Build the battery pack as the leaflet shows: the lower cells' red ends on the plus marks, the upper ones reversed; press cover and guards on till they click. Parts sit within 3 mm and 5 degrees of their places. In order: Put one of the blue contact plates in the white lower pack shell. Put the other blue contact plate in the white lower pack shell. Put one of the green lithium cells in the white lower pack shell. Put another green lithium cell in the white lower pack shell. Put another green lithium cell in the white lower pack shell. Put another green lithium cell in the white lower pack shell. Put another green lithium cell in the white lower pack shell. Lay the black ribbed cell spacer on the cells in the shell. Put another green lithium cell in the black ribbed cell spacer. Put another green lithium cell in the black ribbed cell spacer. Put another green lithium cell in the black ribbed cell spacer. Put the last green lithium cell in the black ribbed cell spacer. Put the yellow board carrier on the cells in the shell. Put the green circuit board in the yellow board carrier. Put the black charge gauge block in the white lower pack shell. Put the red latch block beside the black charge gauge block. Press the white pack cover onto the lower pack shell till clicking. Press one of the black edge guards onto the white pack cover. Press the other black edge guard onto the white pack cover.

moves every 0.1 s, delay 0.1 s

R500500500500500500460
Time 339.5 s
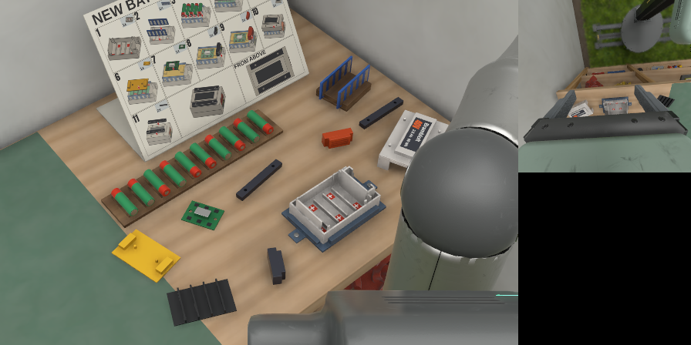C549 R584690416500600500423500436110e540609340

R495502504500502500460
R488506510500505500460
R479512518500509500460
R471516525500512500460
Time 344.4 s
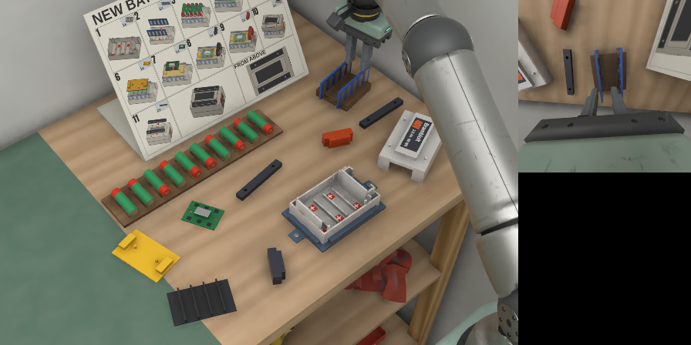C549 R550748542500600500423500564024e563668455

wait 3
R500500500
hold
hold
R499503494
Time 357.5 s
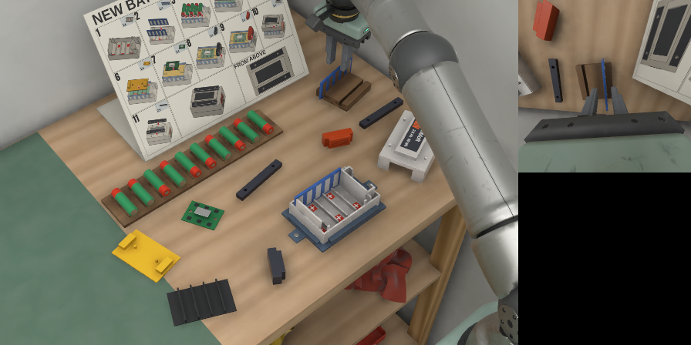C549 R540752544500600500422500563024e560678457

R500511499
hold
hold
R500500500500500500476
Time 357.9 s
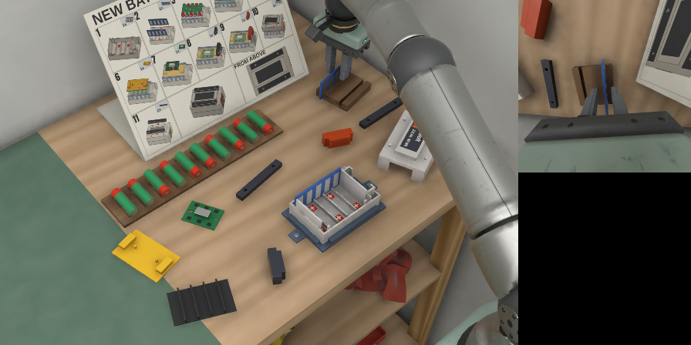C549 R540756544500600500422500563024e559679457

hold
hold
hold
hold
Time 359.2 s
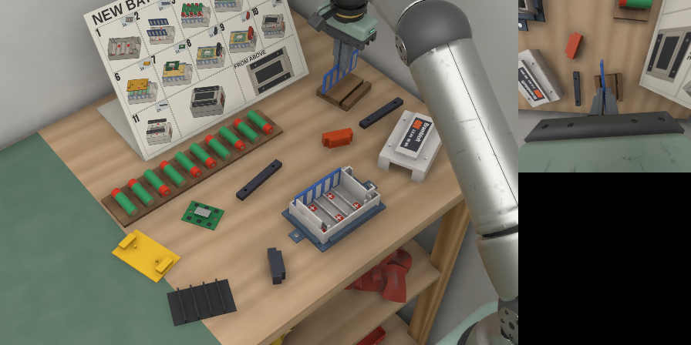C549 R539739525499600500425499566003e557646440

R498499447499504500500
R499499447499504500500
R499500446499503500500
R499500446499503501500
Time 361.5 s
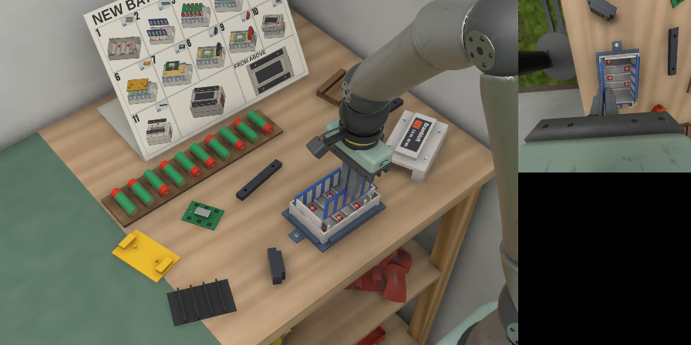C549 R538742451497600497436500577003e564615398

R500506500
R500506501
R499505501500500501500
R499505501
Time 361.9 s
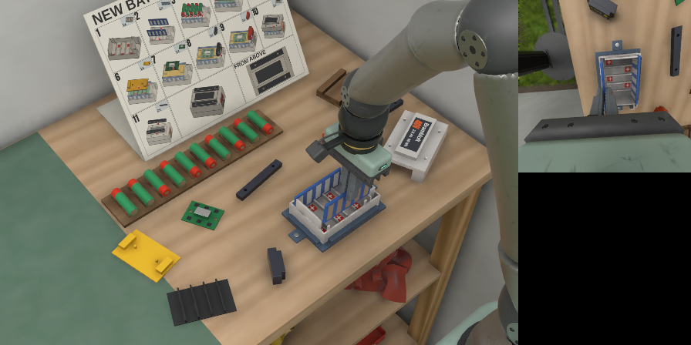C549 R538744451497600497436500577003e562616400

R500505500
R500506500
R500506500
R500505500
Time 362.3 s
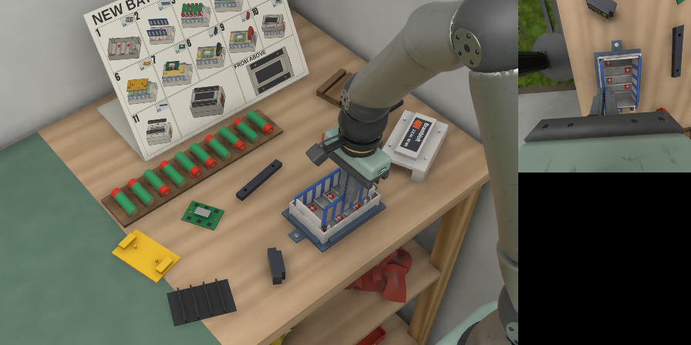C549 R538747451496600497436500577003e561617402

R500504500
R501503501
R501504501
R501504500
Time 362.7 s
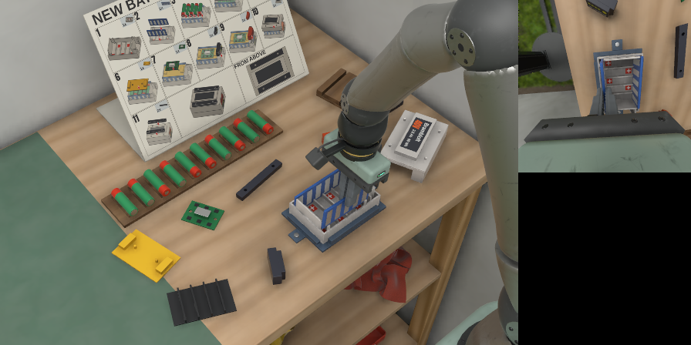C549 R538749452496600497436500577003e561618403

R500504499501500499500
R500503499501500498500
R499503499501500498500
R499503500501500499500
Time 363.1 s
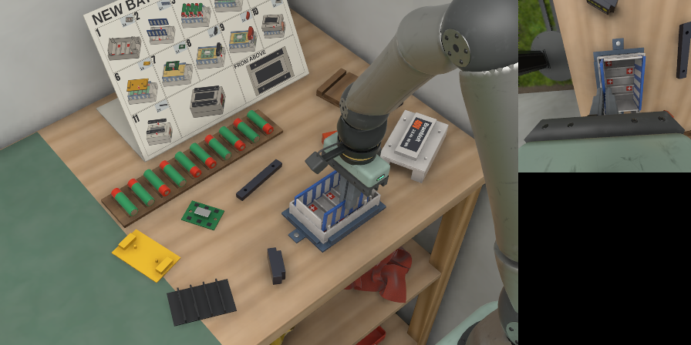C549 R538750451498600498436500577003e559618403

R500503499501500499500
R500503499501500499500
R499504500501500499500
R500505500
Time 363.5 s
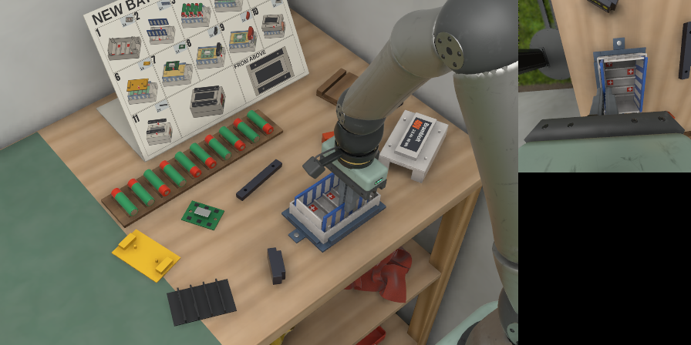C549 R538752451500600500436500577003e557619403

R500505500
R500505500
R500506500
R500506500
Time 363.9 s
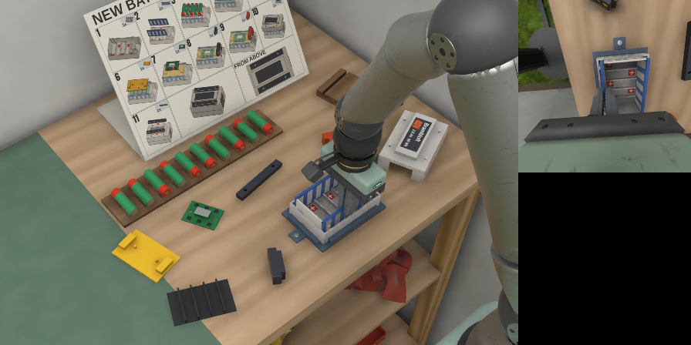C549 R538754451500600500436500577003e556620405

R500504500
R500500500
hold
hold
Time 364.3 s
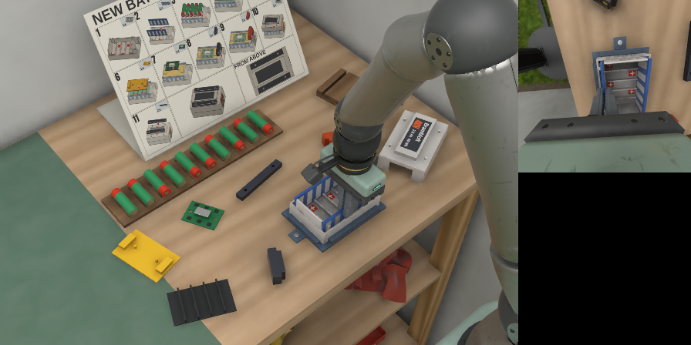C549 R538755451500600500436500577003e556620405

hold
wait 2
R500500500500500500512
hold
hold
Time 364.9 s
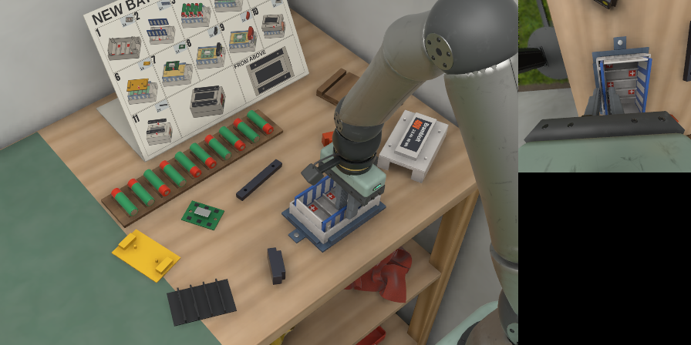C549 R538755451500600500436500577015e556620405

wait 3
R500491500
R497482502500498500500
R486480511500489500500
R474484521500480500511
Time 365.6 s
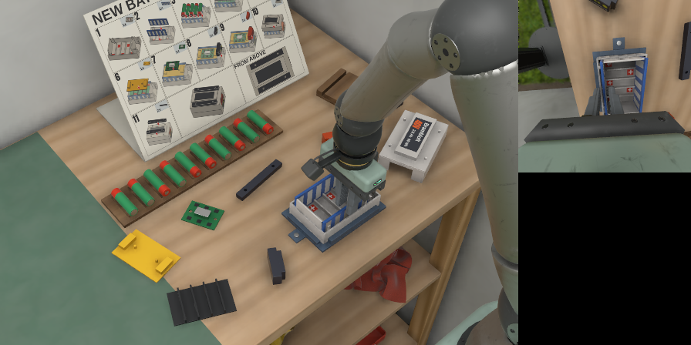C549 R536750452500600500433500574015e558618402

R466491527500474500500
R463497529500471500500
R461500530500470500500
R461500530500470500500
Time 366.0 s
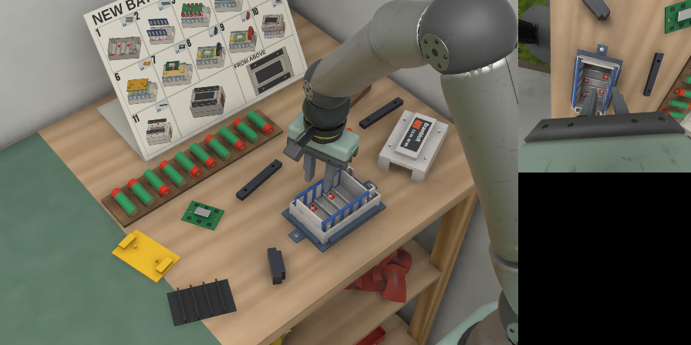C549 R521746464500600500409500542026e552624410

R461500530500470500500
R461501530500470500500
R461501530500470501500
R461500530500470501500
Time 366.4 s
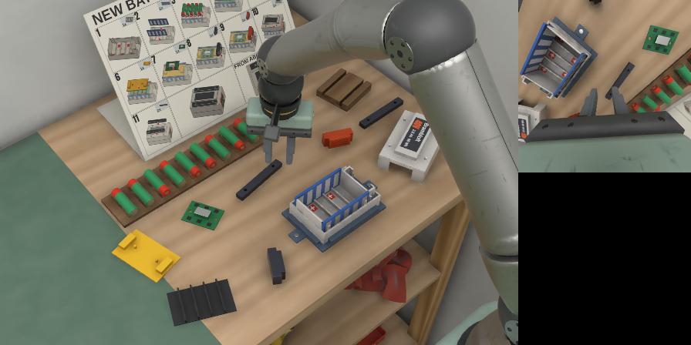C549 R504746477500600500400500496026e546634420

R461500530500470500500
R461501530500471500500
R464507529500473501500
R468512525501475501500
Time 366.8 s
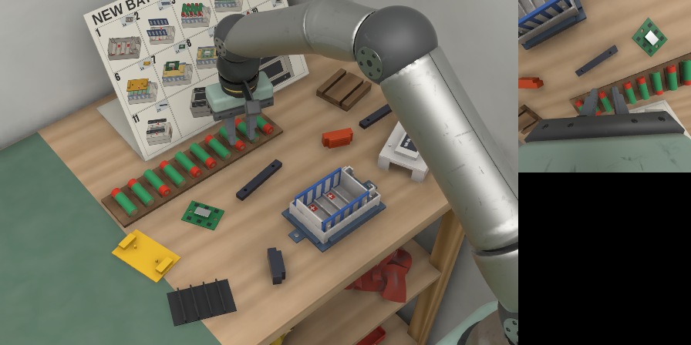C549 R486747490501600499412500453026e539650431

R479517516501484501500
R490518507501493500500
R498511503
hold
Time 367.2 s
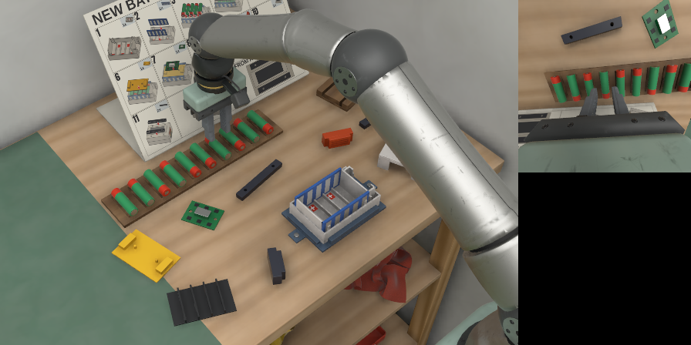C549 R479754496501600500424500436026e535660435

R500500500500500501500
R500500500
hold
hold
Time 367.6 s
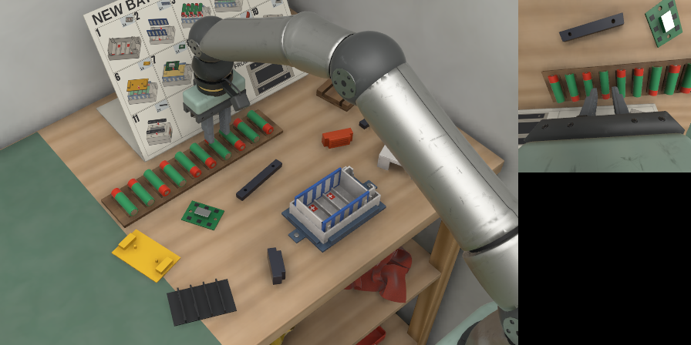C549 R479754496500600500424500435026e535659435

R500508500
R500516499
R499519499
R500516500
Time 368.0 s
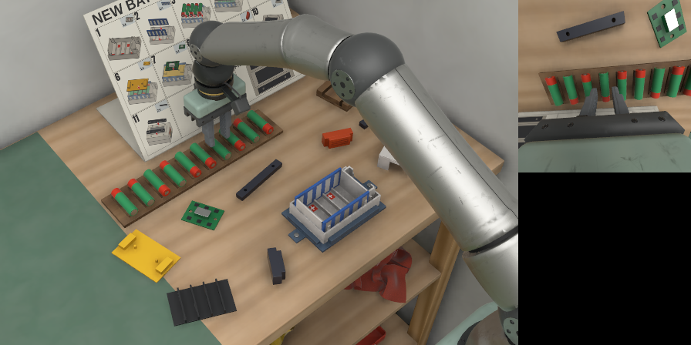C549 R479758496500600500424500436026e535662436

R500510501
hold
hold
R500500500500500500487
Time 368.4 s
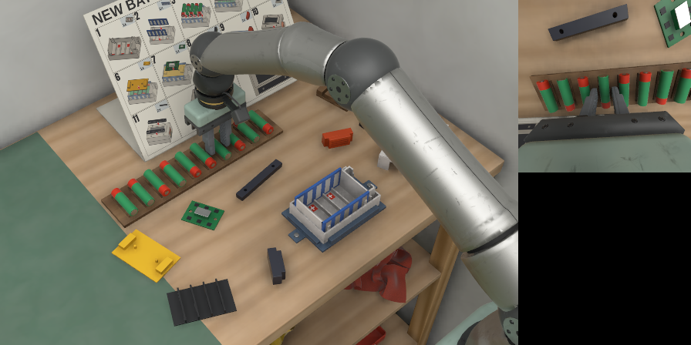C549 R479762496500600500424500436026e534663437

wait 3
R500500500500500500496
hold
hold
R501491499
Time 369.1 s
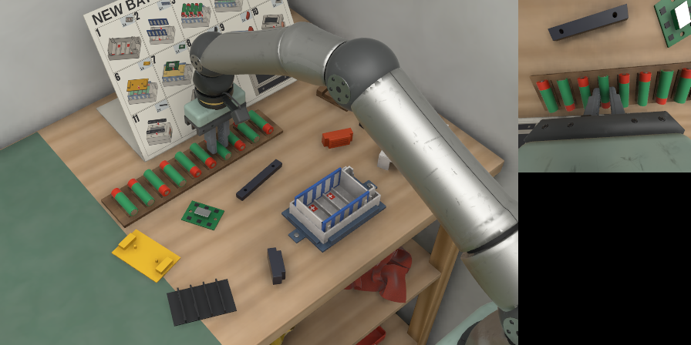C549 R479762496500600500424500436017e534663437

R502480498
R509471492
R518468485
R527472477
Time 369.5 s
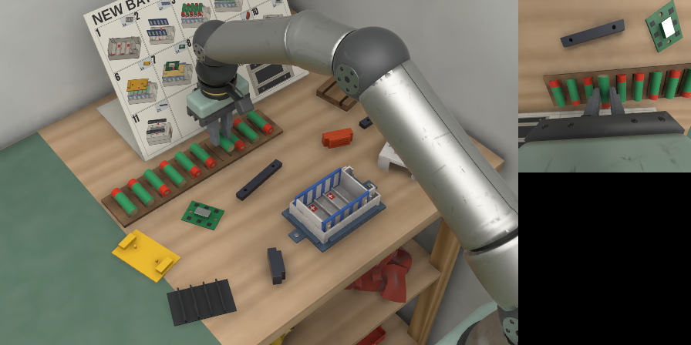C549 R483751493500600500424500436017e538652433

R533481471
R536489469
R537494468
R538498468
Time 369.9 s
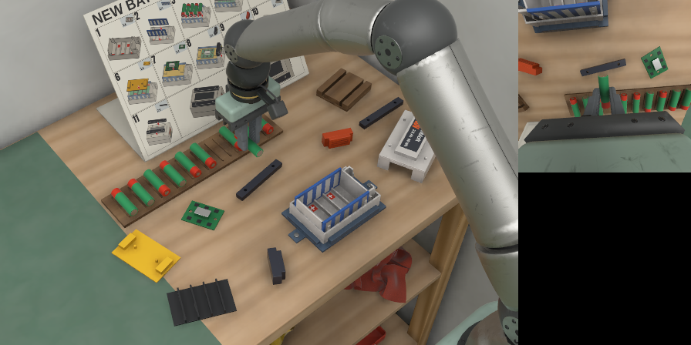C549 R498745479499600500423500436017e549635424

R538499467
R537500468
R537501468
R536502469
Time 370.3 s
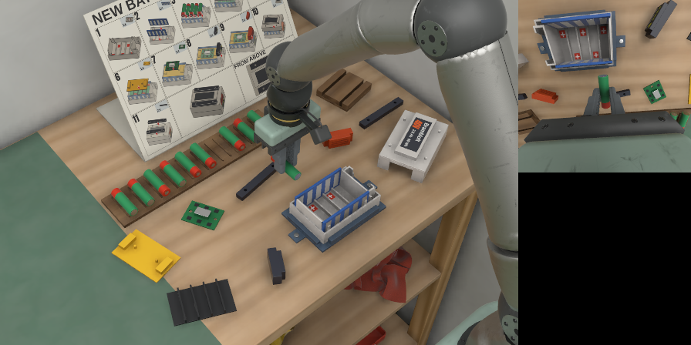C549 R515745465499600500424500436017e558624415

R534502471
R526504478
R517506485
R508505492
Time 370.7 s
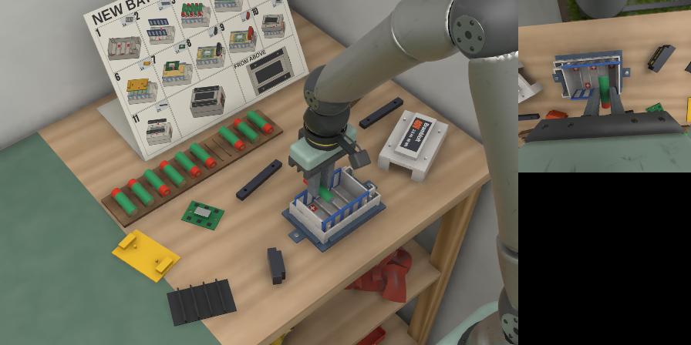C549 R527747455500600500424500436017e564619409

hold
hold
hold
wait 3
R501507500500501499500
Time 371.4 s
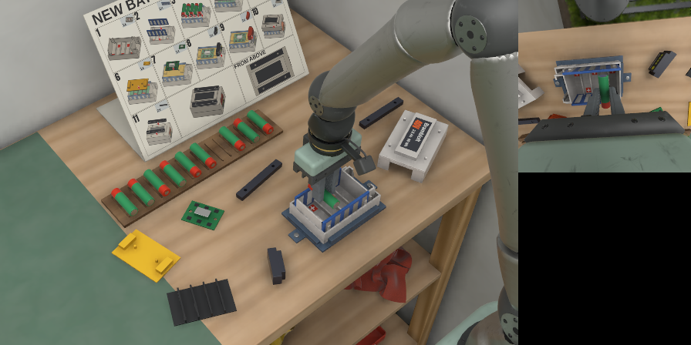C549 R527748454500600500424500436017e564619409

R501515500
R500520500
R500520500
R500520500
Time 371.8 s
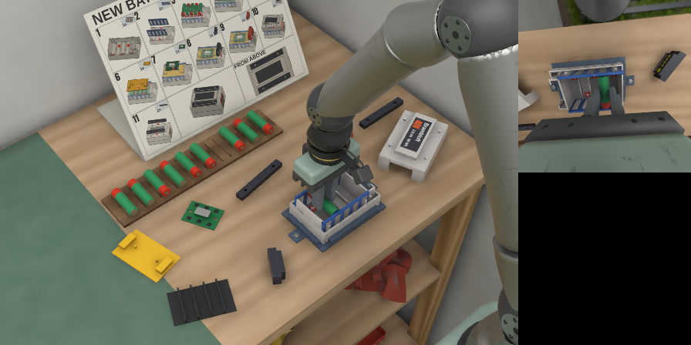C549 R528755454501600500423500436017e560623414

R500519500
R500511500
R500503500
hold
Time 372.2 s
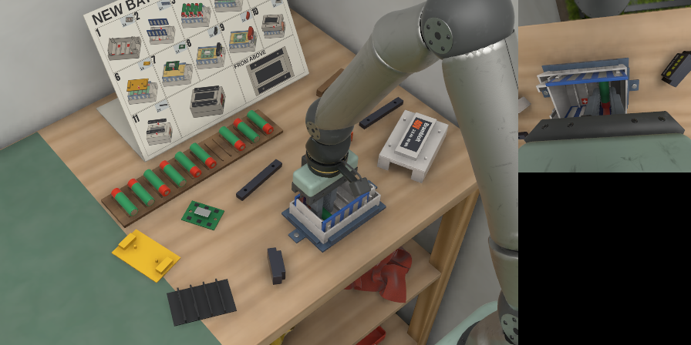C549 R528761454501600500423500436017e558626417

hold
R500500500500500500510
R500500500500500500504
hold
hold
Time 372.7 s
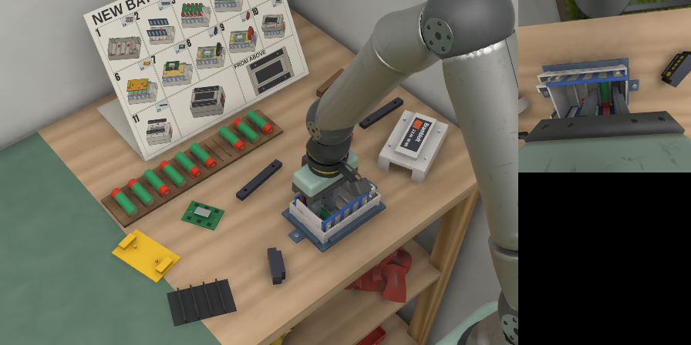C549 R528761455501600500423500436021e558626417

hold
hold
R500489500
R500477500
R499463501
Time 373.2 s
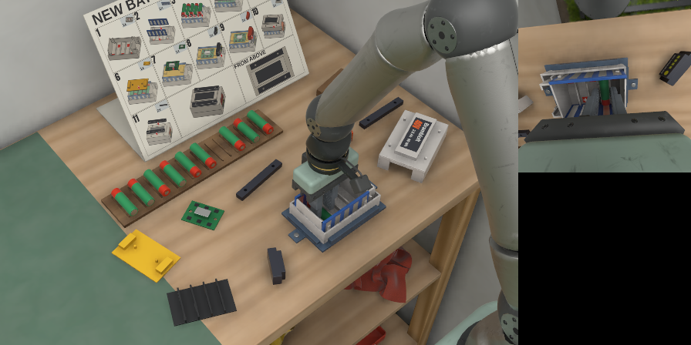C549 R528756454501600500423500436021e560623414

R497456505
R489462518
R480474531499500500505
R473488541
